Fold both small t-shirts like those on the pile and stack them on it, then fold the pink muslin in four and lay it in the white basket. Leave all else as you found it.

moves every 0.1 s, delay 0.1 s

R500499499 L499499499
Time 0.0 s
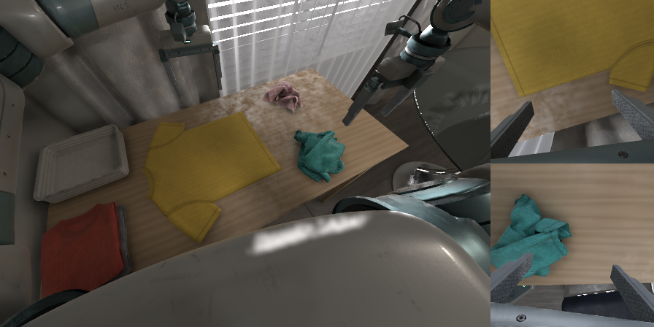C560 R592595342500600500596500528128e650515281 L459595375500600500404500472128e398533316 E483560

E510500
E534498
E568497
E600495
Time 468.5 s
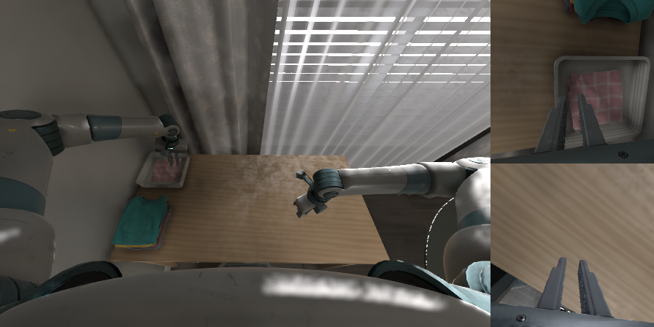C555 R558675304500600500591500542020e639587293 L407677371476597500404476487018e371571317 E500554

L500499499
hold
R500499499500500500510 L501498499500500500510
L507494496500500499500e502494503
R500499499500500500520 L516489492500501498518e502493503
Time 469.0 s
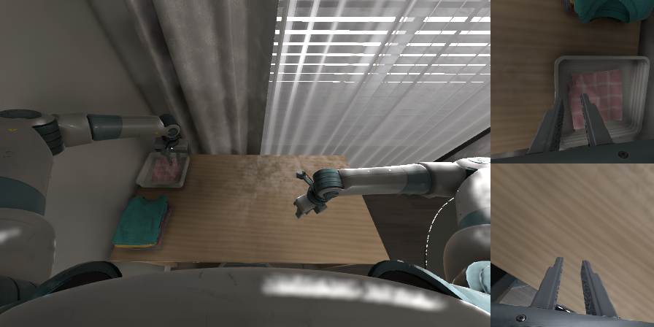C555 R558675304500600499591500542030e639587293 L407677371475597499404476487028e372570317 E500554

L528483485500501497500
R500499499500500500517 L538479480500502496517
L543479475500502496500
R500500499500500500516 L546481474500502496516
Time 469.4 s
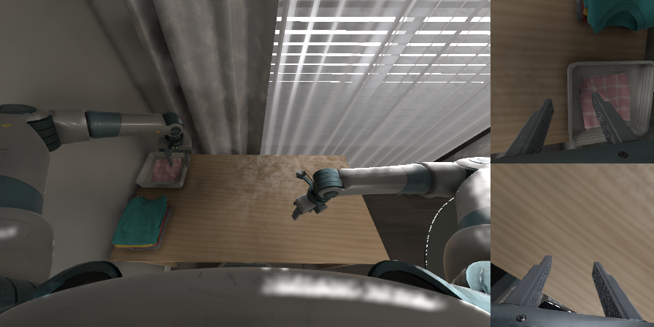C555 R558675304500600499591500542066e639587293 L417671366479598500403479489063e372568317 E500554

L547484472500501496500
R500500499500500500515 L547487471500501496516
R500499499 L547490470500502495500
R500499499500500500513 L546491469499502495514
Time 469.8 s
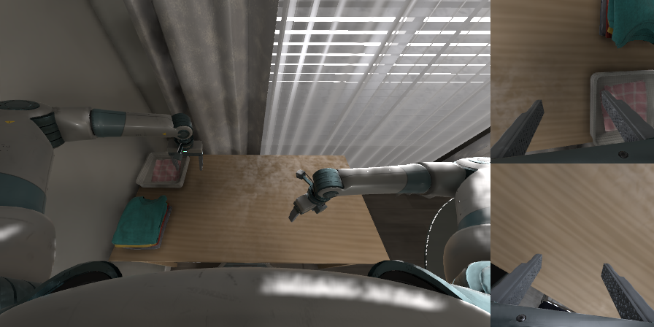C555 R558675304500600499591500542097e639587294 L434666356483599501402484490095e374566320 E500554

L546492468499502495500e516502511
R500499499501500500512 L546493467499501495513
L545495466499501496500
R500499499500500500506 L544496467499501496506
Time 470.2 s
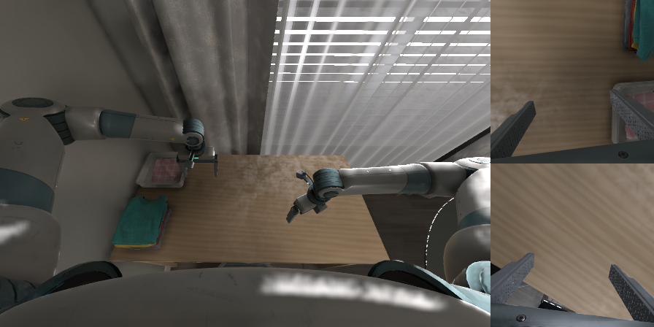C555 R558675305500600500591500542122e639587294 L450663345489599501401489492122e379567323 E500554

L537497471500501497500
L529498477500501497500
L517499486
hold
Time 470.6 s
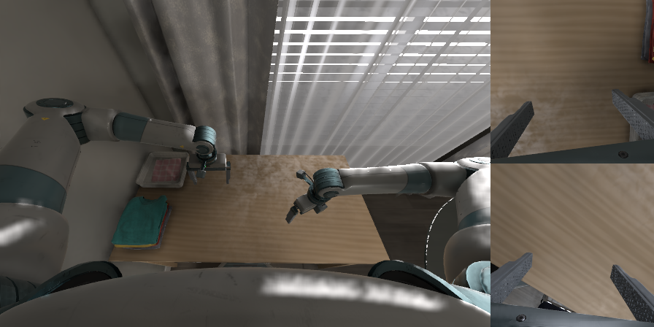C555 R558675305500600499591500542128e639587293 L462663336493600501400493494128e386570327 E500554

hold
hold
hold
hold
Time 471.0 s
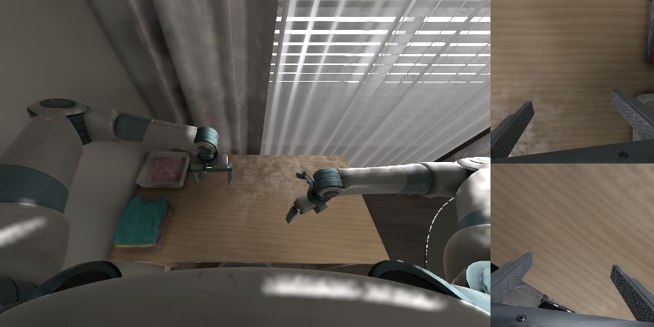C555 R558675305500600499591500542128e639587293 L463663335493600500400493494128e387571327 E500554

hold
hold
hold
hold
